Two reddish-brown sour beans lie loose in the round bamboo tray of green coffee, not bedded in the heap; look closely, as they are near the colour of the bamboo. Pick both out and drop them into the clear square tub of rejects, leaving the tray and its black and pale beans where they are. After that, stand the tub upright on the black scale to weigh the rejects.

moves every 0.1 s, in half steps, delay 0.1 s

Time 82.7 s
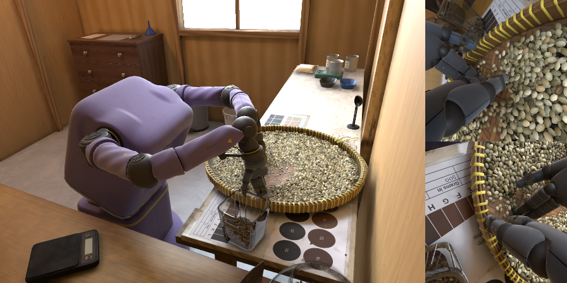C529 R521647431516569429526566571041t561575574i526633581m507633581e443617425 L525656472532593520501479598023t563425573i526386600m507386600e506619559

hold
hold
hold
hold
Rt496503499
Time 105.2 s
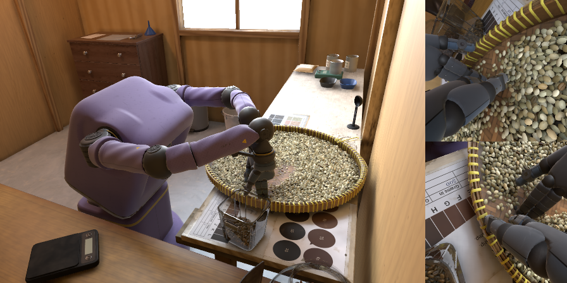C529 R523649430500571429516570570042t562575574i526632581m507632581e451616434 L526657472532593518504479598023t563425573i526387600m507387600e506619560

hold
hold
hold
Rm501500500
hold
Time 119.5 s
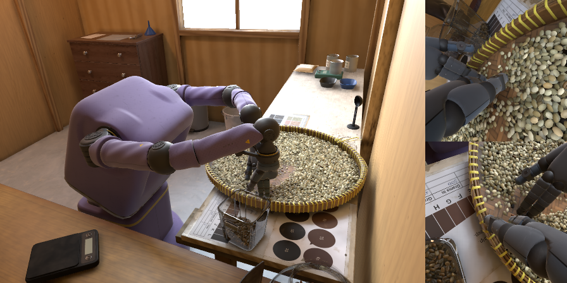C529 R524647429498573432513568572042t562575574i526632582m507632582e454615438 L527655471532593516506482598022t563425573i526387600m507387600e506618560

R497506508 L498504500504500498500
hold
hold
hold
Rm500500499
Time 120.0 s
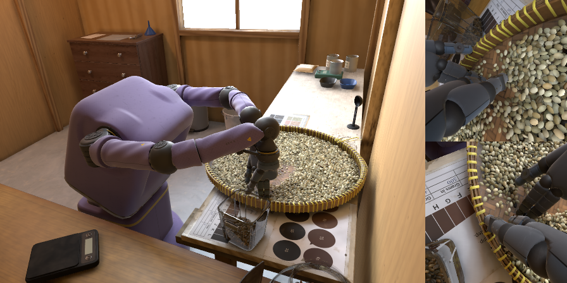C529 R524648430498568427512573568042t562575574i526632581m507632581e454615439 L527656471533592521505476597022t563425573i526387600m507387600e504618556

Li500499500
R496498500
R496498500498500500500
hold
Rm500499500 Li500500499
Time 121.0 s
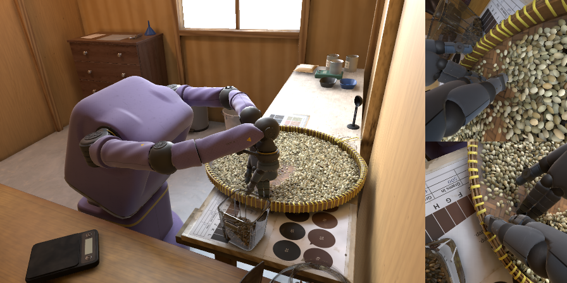C529 R524648430498568427512573568042t562575574i526633581m507633581e454616439 L527656471533592521505476597023t563425573i526386600m507386600e504618556

hold
hold
hold
hold
hold
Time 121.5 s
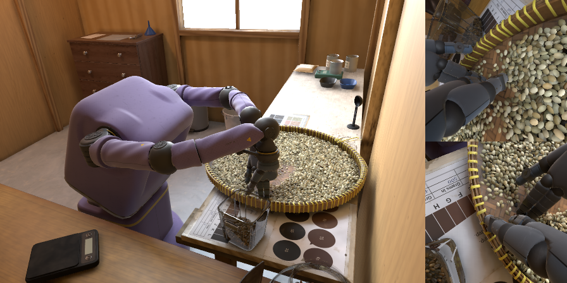C529 R524648430498568427512573568042t562575574i526632581m507632581e454616439 L527656471533592521505476597023t563425573i526386599m507386599e504618556

hold
Li500501500
hold
Rm500499501
hold
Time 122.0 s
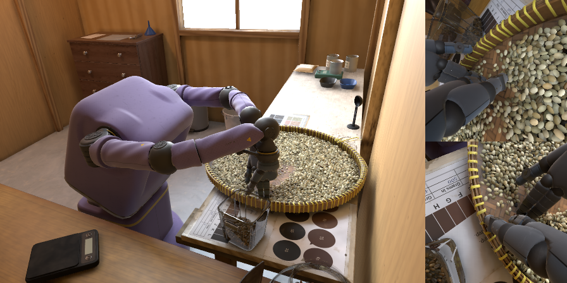C529 R524648430498568427512573568042t562575574i526632581m507632581e454616439 L527656471533592521505476597023t563425573i526387600m507387600e504618556

hold
hold
hold
hold
hold
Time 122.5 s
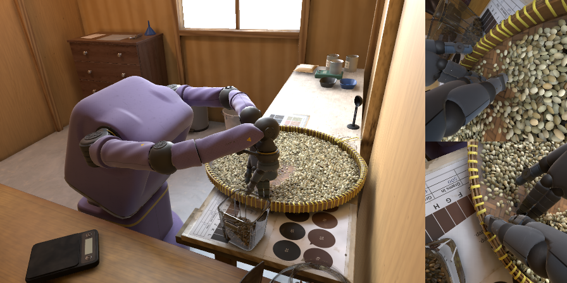C529 R524648430498568427512573568042t562575574i526632581m507632581e454616439 L527656471533592521505476597023t563425573i526387600m507387600e504618556

Li500500501
hold
hold
hold
hold
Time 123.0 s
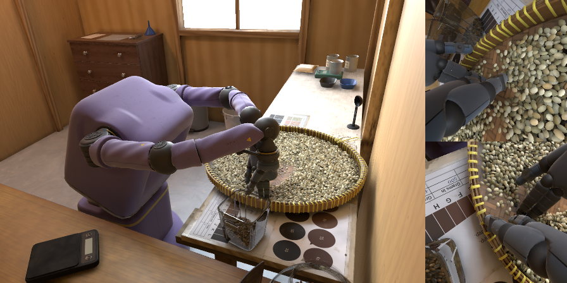C529 R524648430498568427512573568042t562575574i526632581m507632581e454616439 L527656471533592521505476597023t563425573i526387600m507387600e504618556

hold
hold
Li500500499
hold
hold
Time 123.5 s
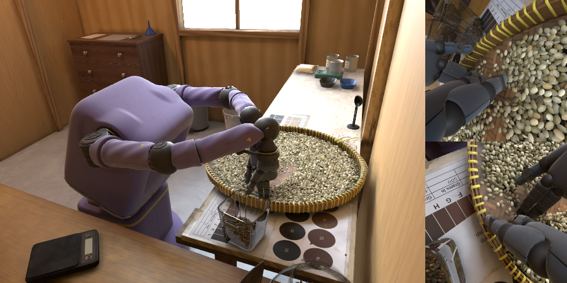C529 R524648430498568427512573568042t562575574i526632581m507632581e454616439 L527656471533592521505476597023t563425573i526387600m507387600e504618556

hold
hold
hold
hold
hold
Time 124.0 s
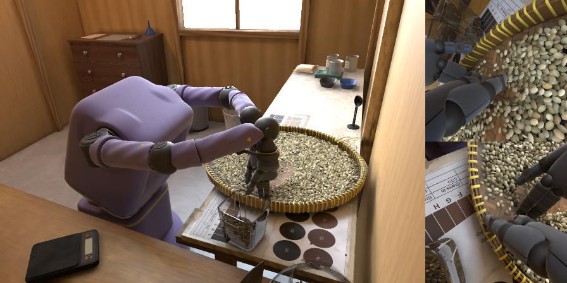C529 R524648430498568427512573568042t562575574i526632581m507632581e454616439 L527656471533592521505476597023t563425573i526387600m507387600e504618556

hold
Li500501500
hold
hold
R496498504 L496498502
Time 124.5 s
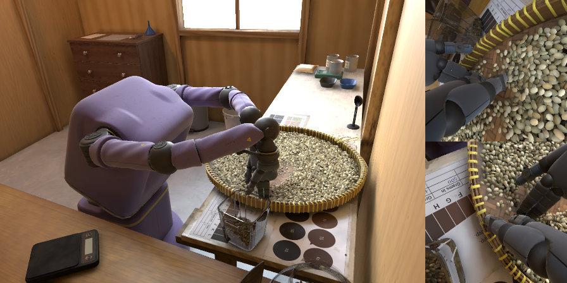C529 R524648430498568427512573568042t562575574i526632581m507632581e454616439 L527656471533592521505476597023t563425573i526387600m507387600e504618556

R495498506
R495500506m500499501 L496500500
R497500506
R497498506 L498500500
R497498506 L498500500502500500500i500500501
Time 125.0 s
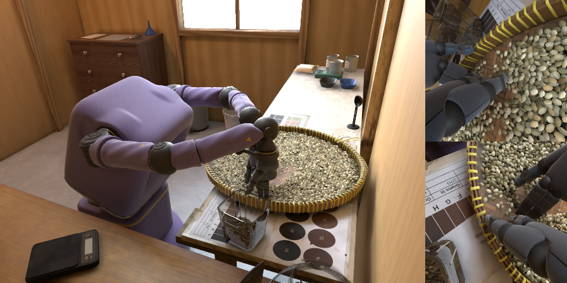C529 R524648430498568427512573568041t562575574i526632582m507632582e454616439 L527656470533592521505476597022t563425573i526387600m507387600e504618556

L498498500
R498498504m500500499 L498500500i500499500
Rm500501499
hold
Ri500502498
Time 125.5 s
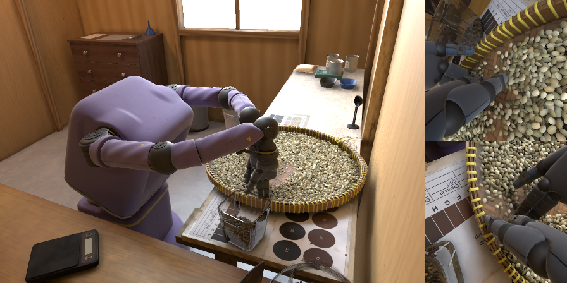C529 R524648431498568427512573567041t562575574i526631583m507631583e454616439 L527656470533592521505476597022t563425573i526388601m507388601e503618555

hold
Li500498498
Ri500502497
Li500497498
Li500497498
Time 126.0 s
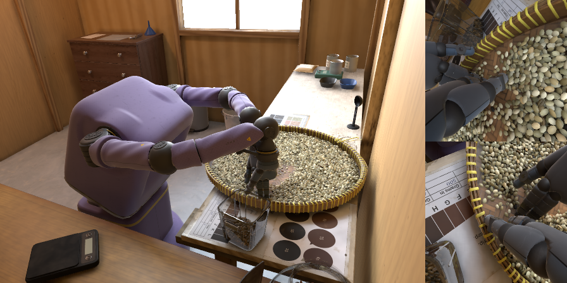C529 R524648431498568427512573567041t562575574i526632582m507632582e454616439 L527656470533592521505476597021t563425573i526388601m507388601e503618555

hold
Ri500502496 L498498502
R498494504 L498496502i500497497
R498490504 L498492500i500496497
R498486504i500503496 L498488502
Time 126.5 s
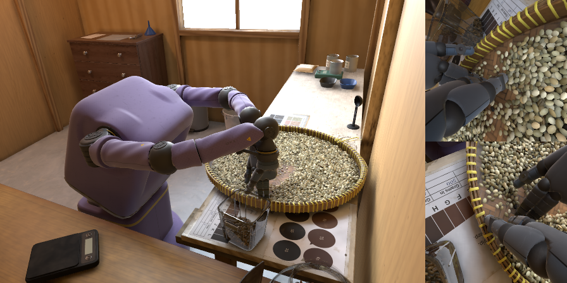C529 R524648431497568427512573567041t562575574i526632582m507632582e454616439 L527656470532592522505475597022t563425573i526388600m507388600e503618555

R498488504 L498488502
Ri500502497 L498492502i500497498
hold
hold
hold
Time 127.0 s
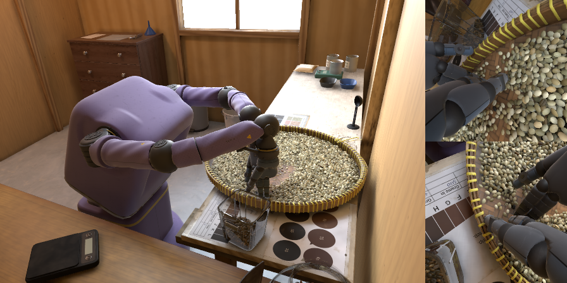C529 R524647431498568427512573567042t562575574i526632581m507632581e455615440 L527654470533592522505475597023t563425573i526387600m507387600e503617555

hold
hold
hold
R496496498510500499500 L498496504490500501500
R495496491520500498500 L499496508480500502500
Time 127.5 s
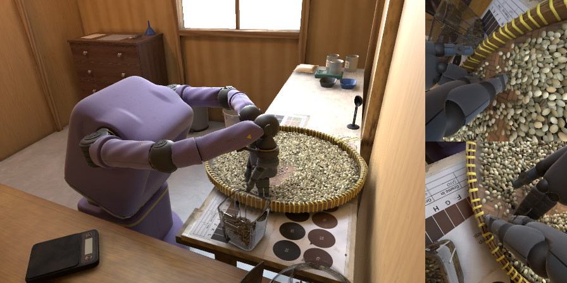C529 R524646431498568427512573568041t562575574i526632582m507632582e455615440 L527654470533592521505476597022t563425573i526387600m507387600e503617555

R495498489529502495500 L499498510472500503500e533514553
R493500487533502491500 L499498510465500505500
R491500487535502489500e490506481 L499496508463500505500
R491500489535502487500 L499496506463500505500
R491500491535502487500i500502496 L498494504463500505500
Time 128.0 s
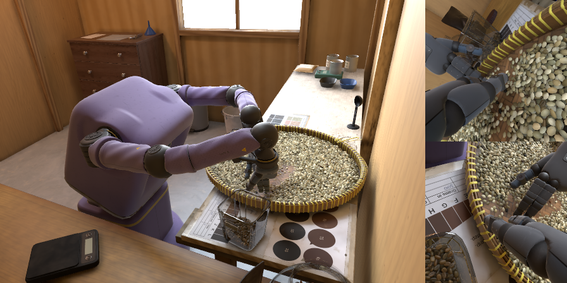C529 R523648427502587450517549586042t562575574i526632581m507632581e452616435 L527654471530595493506505600022t563425573i526387600m507387600e511621569

R488502495536504485500 L496496504463500505500
R488504497531506487500i500501497 L496498502465500505500i500496497
R490504499529506487500 L498498500470500503500
R492504501525506488500 L498498500474500504500
R492504501517506490500 L498498498480500502500e501524514
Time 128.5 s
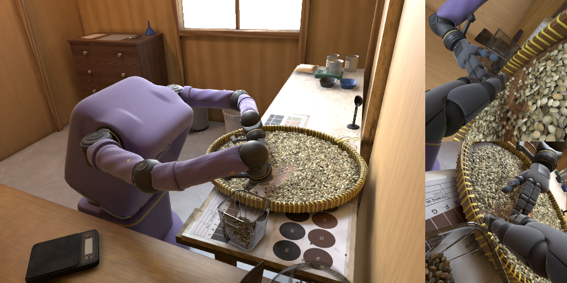C529 R522649426513597479525517595042t562575574i526633580m507633580e445622426 L527654470526589464505536593022t563425573i526387600m507387600e516631581

R494502503511504493500i500500499 L498498500488500501500
R494498503504502496500 L496496500492500501500
R496498504502502498500i500499500 Li500498499
hold
Ri500499501 Li500499499
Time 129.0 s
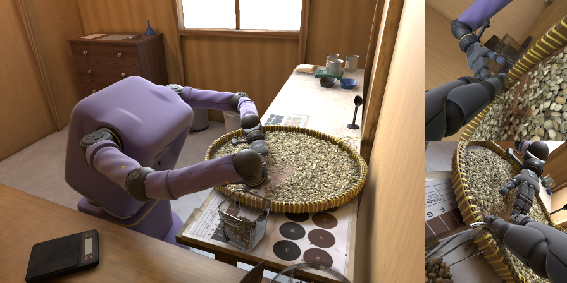C529 R521650427517598487528508596042t562575574i526633580m507633580e441625422 L527654469525586456504545589023t563425573i526386599m507386599e516635584

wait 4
Ri500500501
hold
hold
Li500499500
Li500501500
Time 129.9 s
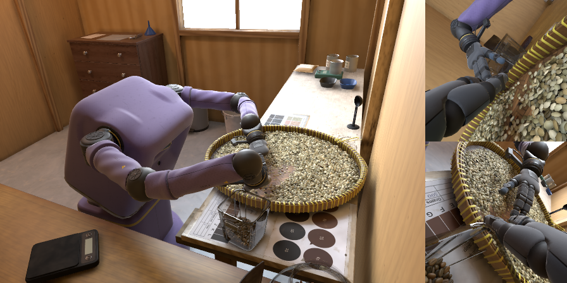C529 R521650427517598487528508596042t562575574i526632581m507632581e441625422 L527654469525586456504545589023t563425573i526386600m507386600e516635584

hold
hold
hold
hold
hold
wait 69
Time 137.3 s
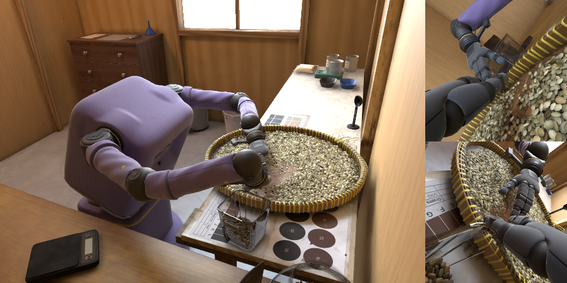C529 R521650427517598487528508596042t562575574i526632581m507632581e441625422 L527654469525586456504545589022t563425573i526387600m507387600e516635584

hold
hold
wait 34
L495492510510498499500
L495488516520498498500
R498496504 L490490521526496496500
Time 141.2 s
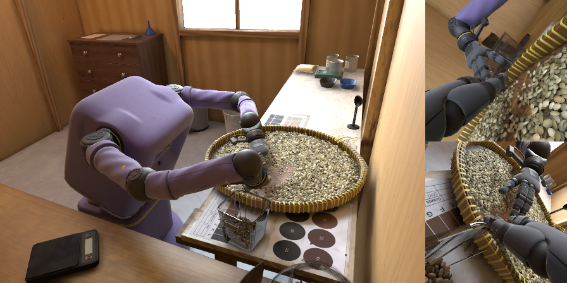C529 R521650427517598487528508596042t562575574i526632581m507632581e441625422 L527653470526588461503540592022t563425573i526387600m507387600e516634584

L487496527532492497500
L485498529534492497500
L485500529534492497500
R498498502 L488502525534492497500
L490502519534492499500
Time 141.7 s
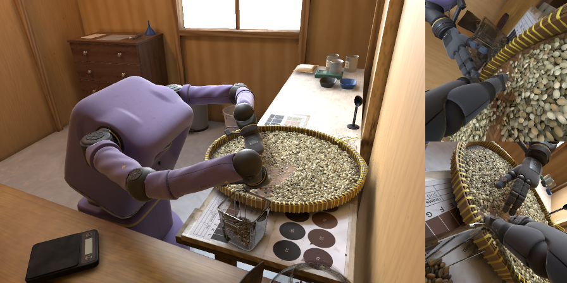C529 R521650427517598487528508596042t562575574i526632581m507632581e441625422 L524654478530595491498510599022t563425573i526387600m507387600e515623581

L493502511534494499500
L494502503534498499500e479474450
L496506500526500500500
L498506498518500500500
L502504502
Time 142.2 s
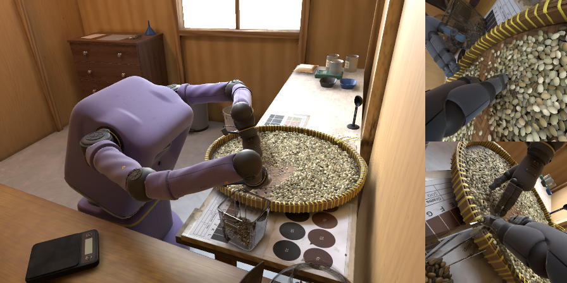C529 R521650427517598487528508596042t562575574i526632581m507632581e441625422 L522656481530593520494481598022t563425573i526387600m507387600e511616570

L502500504
L505500509
L505500509
L507498507
L508498503
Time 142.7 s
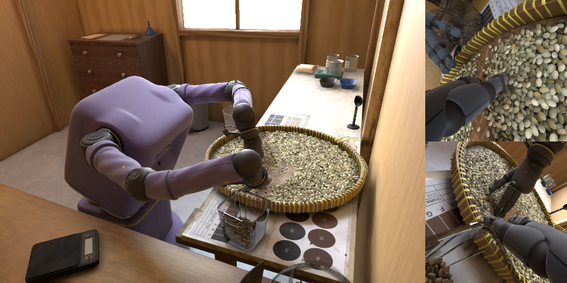C529 R521650427517598487528508596042t562575574i526632581m507632581e441625422 L524656481530593522494479598023t563425573i526387599m507387599e510616569

L508498501
L506498501
L504498500
L500498498i500500501
L498498496500502500500
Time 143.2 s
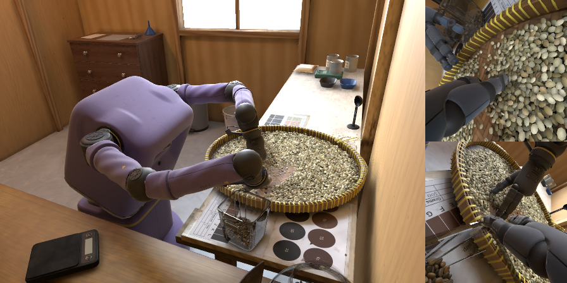C529 R521650427517598487528508596042t562575574i526632581m507632581e441625422 L526656481530593522494479598023t563425573i526387600m507387600e510617569

L499498494500504500500
L499498494502504500500
L498498496502504500500
hold
hold
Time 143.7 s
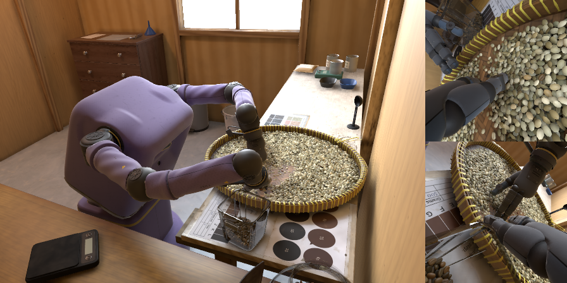C529 R521650427517598487528508596042t562575574i526632581m507632581e441625422 L526656479531593521498478598023t563425573i526387600m507387600e509617567

hold
Li500500499
hold
hold
hold
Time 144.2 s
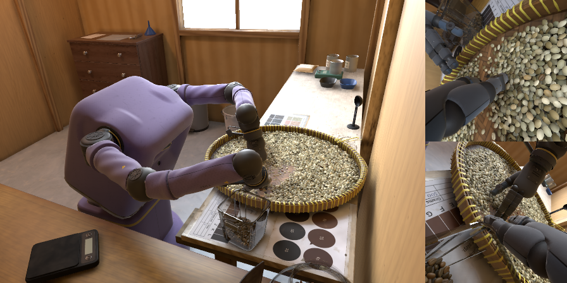C529 R521650427517598487528508596042t562575574i526632581m507632581e441625422 L526656479531593521498479598023t563425573i526387600m507387600e509617567

hold
hold
hold
hold
hold
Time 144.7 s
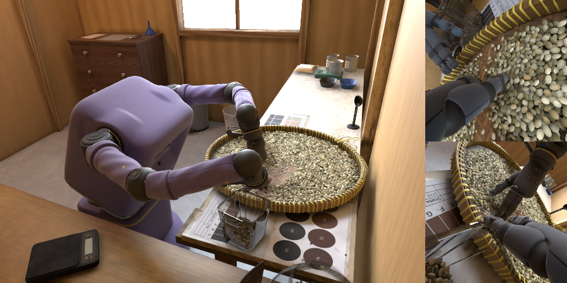C529 R521650427517598487528508596042t562575574i526632581m507632581e441625422 L526656479531593521498478598023t563425573i526387600m507387600e509617567

hold
hold
hold
hold
hold
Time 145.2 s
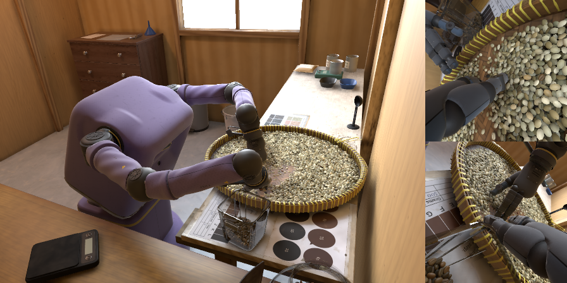C529 R521650427517598487528508596042t562575574i526632581m507632581e441625422 L526656479531593521498478598023t563425573i526387600m507387600e509617567

hold
hold
hold
Li500500501
hold
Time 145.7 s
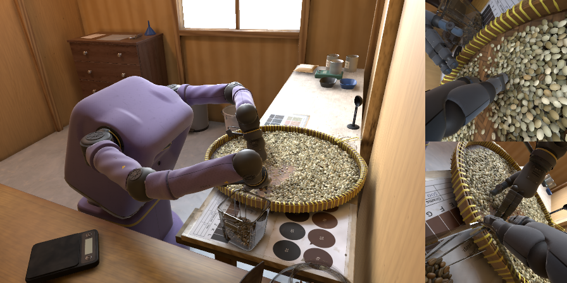C529 R521650427517598487528508596042t562575574i526632581m507632581e441625422 L526656479531593521498478598023t563425573i526387600m507387600e509617567

hold
hold
hold
hold
Li500501500
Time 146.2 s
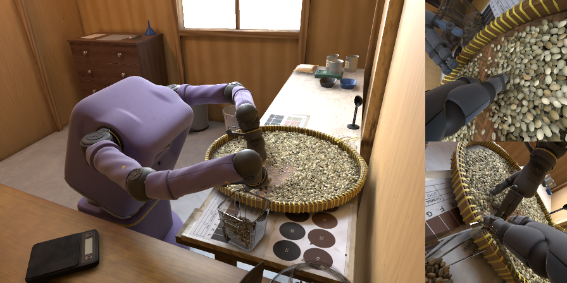C529 R521650427517598487528508596042t562575574i526632581m507632581e441625422 L526656479531593521498479598023t563425573i526387600m507387600e509617567

hold
Li500501499
hold
hold
hold
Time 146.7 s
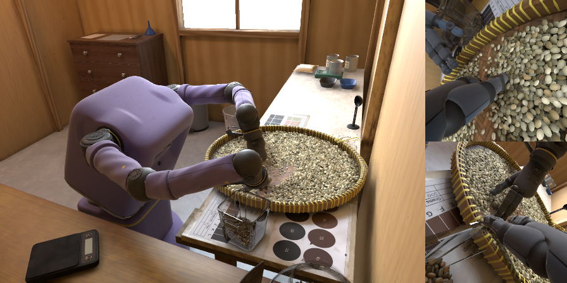C529 R521650427517598487528508596042t562575574i526632581m507632581e441625422 L526656479531593521498478598023t563425573i526387600m507387600e509617567

L500498502
hold
L498498502
hold
hold
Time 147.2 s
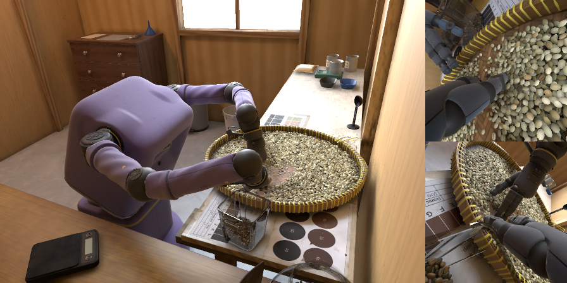C529 R521650427517598487528508596042t562575574i526632581m507632581e441625422 L526656479531593521498478598023t563425573i526387600m507387600e509617566

hold
Li500500501
hold
hold
hold
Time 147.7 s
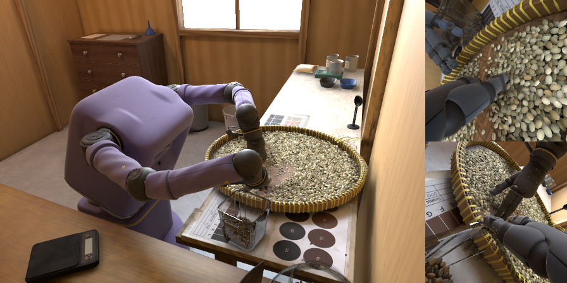C529 R521650427517598487528508596042t562575574i526632581m507632581e441625422 L526656479531593521498478598023t563425573i526387600m507387600e509617566

hold
hold
Li500500499
hold
hold
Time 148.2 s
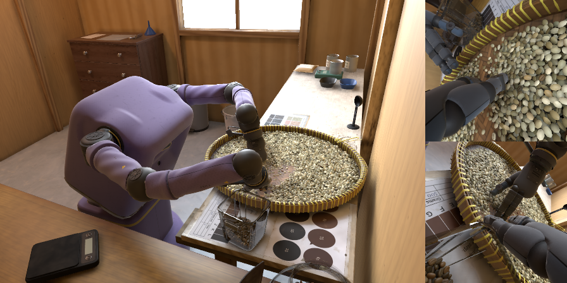C529 R521650427517598487528508596042t562575574i526632581m507632581e441625422 L526656479531593521498479598023t563425573i526387600m507387600e509617566

hold
hold
hold
hold
hold
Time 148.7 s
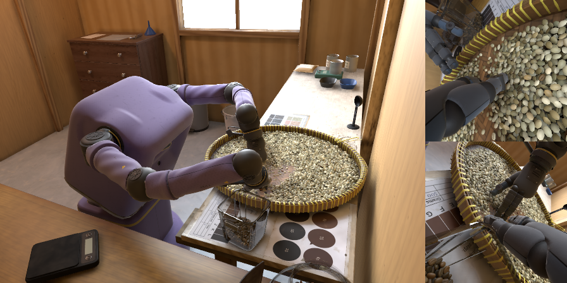C529 R521650427517598487528508596042t562575574i526632581m507632581e441625422 L526656479531593521498478598023t563425573i526387600m507387600e509617566

hold
hold
hold
hold
hold
